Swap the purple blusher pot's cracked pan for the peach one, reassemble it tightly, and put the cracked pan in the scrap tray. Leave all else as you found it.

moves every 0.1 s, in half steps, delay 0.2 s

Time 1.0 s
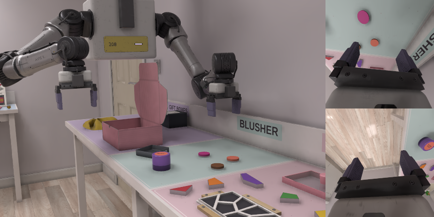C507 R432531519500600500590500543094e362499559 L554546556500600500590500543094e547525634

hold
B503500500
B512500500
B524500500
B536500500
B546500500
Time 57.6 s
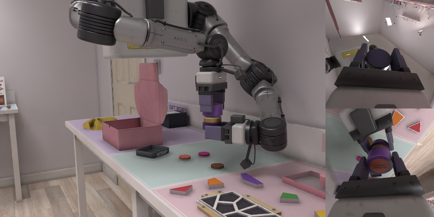C507 R536535502500600500440500420059e462473473 L534549504411500546454500411058e585517557

R500512500
R500508500
hold
hold
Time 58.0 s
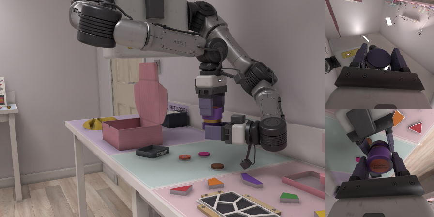C507 R536538503500600500440500420059e462474473 L534549504411500546454500411058e585517557

R500504500
R500510500
R500512500
R500508500500506500500
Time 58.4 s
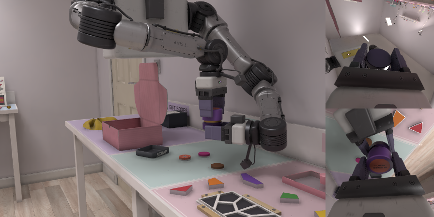C507 R536539502500600500440500420059e462475473 L534549504411500546454500411058e585517557

R500504500500546500500
R500502500500590500500e496514503
R500502500500612500500
R500502500500616502500
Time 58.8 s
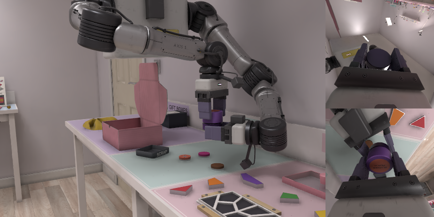C507 R536540502500600500418500442059e462477474 L534549504411500546454500411058e585517557

R500502500500616502500
R500502500500616502500
R498502498500616500500
R498502498500616500500e495524507
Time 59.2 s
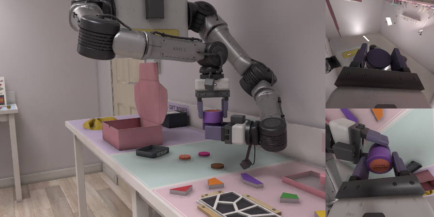C507 R537540502500600500405500532059e460482475 L534549504411499546454500411058e585517557

R500502500500618502500 L500498500
R500502500500618502500
R500502500500616502500
R498502500500616502500
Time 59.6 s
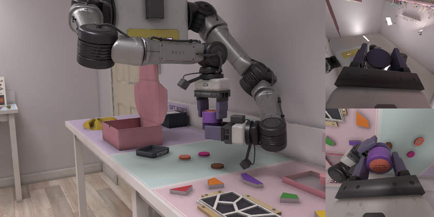C507 R537539502501600500451501587059e459488477 L534549504411499546454500411058e585517557

R498502500502618502500
R500502500502618500500e496530513
R500502500502616502500
R500502500500616502500 L502498498
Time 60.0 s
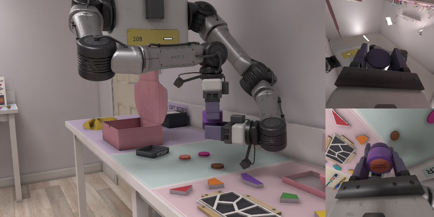C507 R536540502501600500532500595059e458495479 L534549504411499546454500411058e585517557

R500502500500616500500
R498502500502616500500 L500498500
R498502500502616500500
R500502500502610500510e499524516
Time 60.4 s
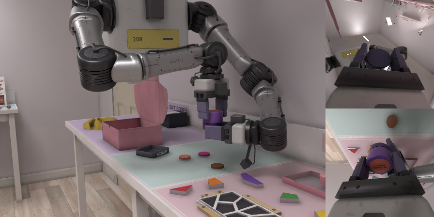C507 R536540502501600499592500540059e457502483 L534549504411500546454500411058e585517557

R500502500502570502508
R500502500500528502500
hold
hold
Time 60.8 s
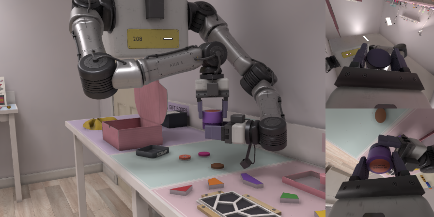C507 R536540502500600500599500489064e457506486 L534549503411499546454500411058e585517557

hold
R500498498500492500500
R500498500500454500500
R500500500500410500500e500466478
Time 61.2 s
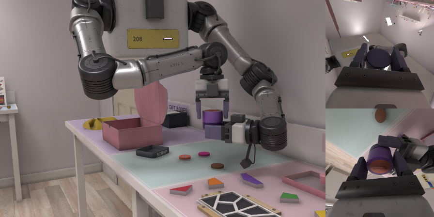C507 R536540502500600500600500490067e457506486 L534549504411500546454500411058e585517557

R500500500502388500500
R500500498502384500500
R500500500500384500500
R500500500500384500500
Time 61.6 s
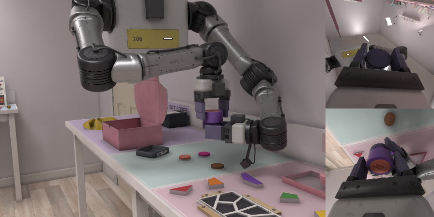C507 R536540502500600500575500566067e458499481 L534549504411500546454500411058e585517557

R500500500500384500500e504460481
R502500500500384500500
R500498500500384500500
R500498500500382500500
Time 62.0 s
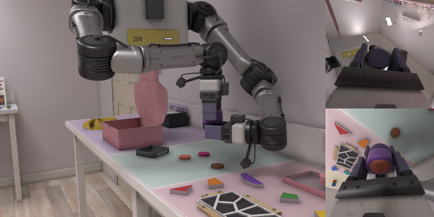C507 R536540502500600500501500600067e459491478 L534549504411500546454500411058e585517557

R500500500500384500500
R500500500500384500500
R500500500500384500500
R500500500500384500500
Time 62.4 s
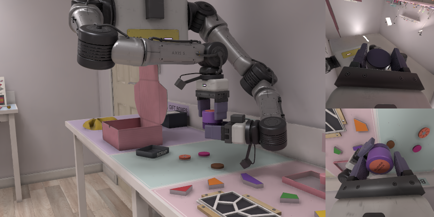C507 R536540502500600500434500575067e460485476 L534549504411500546454500411058e585517557

R500500500500384500500e509466492
R500500500500384500500
R502498500500382500500
R500500500500390500500
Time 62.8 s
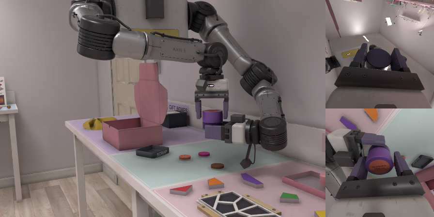C507 R536540502500600500400500501067e461479474 L534549504411500546454500411058e585516557

R500500500500430500500
R500500500500474500500
hold
R500498500500500500460
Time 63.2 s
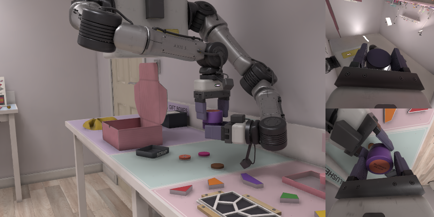C507 R536540502500600500413500451067e462476474 L534549504411500546454500411058e585516557

R500500500500500500460
R500500500500500500460
hold
R500500500500500500460
R500500500500500500490
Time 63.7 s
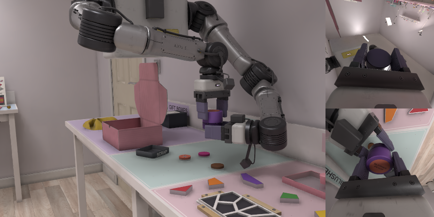C507 R536540502500600500413500451059e462476474 L534549504411500546454500411058e585516557

R500500500500508500490
R500500500500546500490
R500500500500590500500
R500500500500612500500
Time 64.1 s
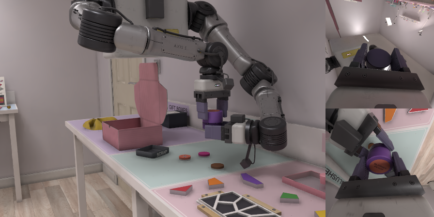C507 R536540502500600500404500471059e462477474 L534549504411500546454500411058e585516557

R500500500500616500500e495518503
R500500500500616500500
R500498498500616500500
R500498500500616500500
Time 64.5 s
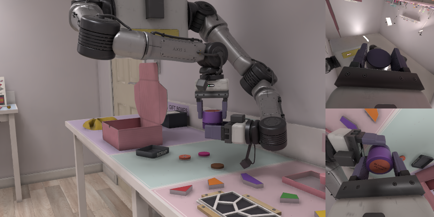C507 R537540502500600500409500542059e461481475 L534549504411500546454500411058e585517557

R500500500500618500500 L500500500
R500500500500618500500
R500500500500616502500
R500500500500616502500e496526511
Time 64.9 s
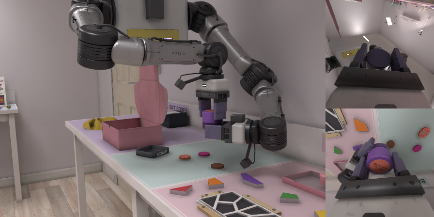C507 R537540502500600500480500598059e459488477 L534548504411500546454500411058e585517557

R500500500500616500500
R498500500500616500500
R498500500500618500500
R500498500502616502500
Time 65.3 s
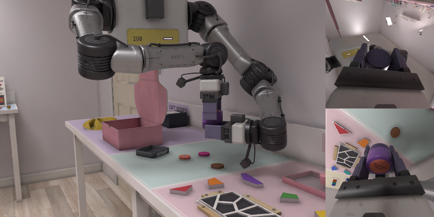C507 R536540502501600500559500580059e458495479 L534548504411499546454500411058e585517557

R500498500502616502500e499532516
R500498500500612500500 L502500500
R500498500500602500500
R500498500500580500500
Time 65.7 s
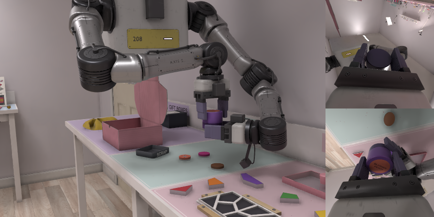C507 R536540502500600500598500522059e457502483 L534548504411499546454500411058e585517557

R500500500502556502500
R500500500500532502500
R500498498500518500500
hold
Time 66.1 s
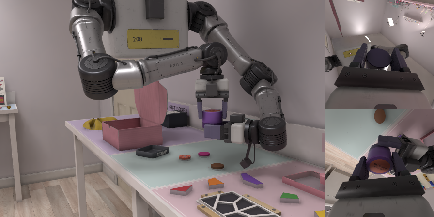C507 R537540503500600500599500483059e458506486 L534548504413500550450500413058e584516555

hold
R500500498 L499500496500490500518
hold
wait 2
R500500500
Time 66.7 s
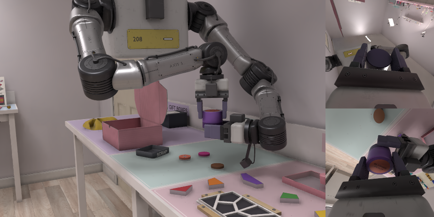C507 R536540502500600500598500483059e457506486 L534548504413500550450500413058e584516555

hold
hold
hold
R495500503500500500500 L509500496500498500518
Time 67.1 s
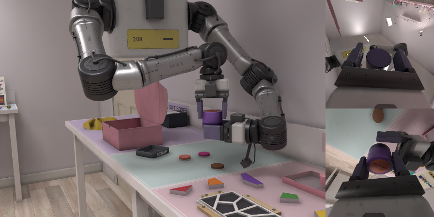C507 R536540502500600500598500478059e457507486 L534548504411500546454500411076e585517557

R486498509 L524500489
R471502516500494500500 L539500480
R455510521500484500500e462502493 L546500474
R442524528500474500500 L546500474
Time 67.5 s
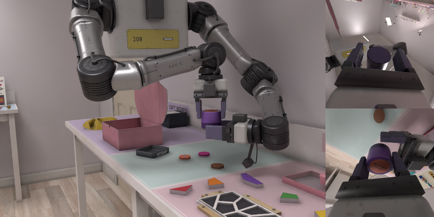C507 R534540504500600500598500478059e455507486 L537548502411500545455500411076e585515555

R435536533500468500500 L541500481
R432548538500464500500 L531498490
R430554539500464502500
R430554539500464502500
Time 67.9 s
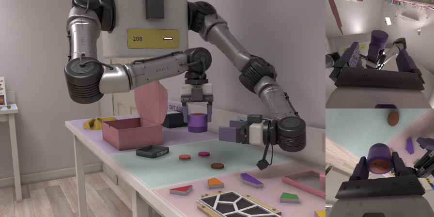C507 R521547511501600499600499501059e443510486 L547548497411500545455500411094e582511549

R432554538500464500500
R434556536500462500500
R434558536500462500500
R445562530502468500500e455506509
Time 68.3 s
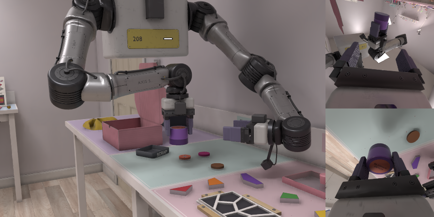C507 R506559519500600499596500528059e430513488 L548548497411500546454500411094e582511549

R460568522502480500500e470508512
R478562511500490502500
R491548506
R498532500
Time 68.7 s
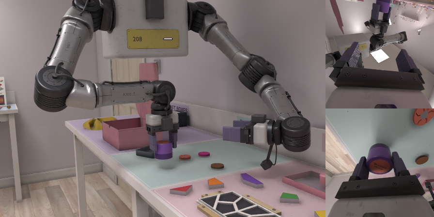C507 R498571523500600500591500543059e423515490 L547548497411500546454500411094e582511549

R500518500
R500508500500500498519
hold
hold
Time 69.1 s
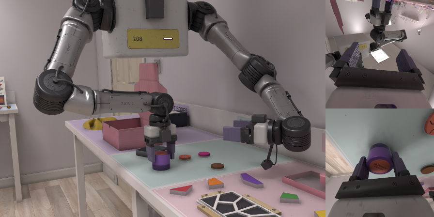C507 R497577524500600500590500543059e423516492 L548548497411500546454500411094e582511549

hold
hold
hold
hold
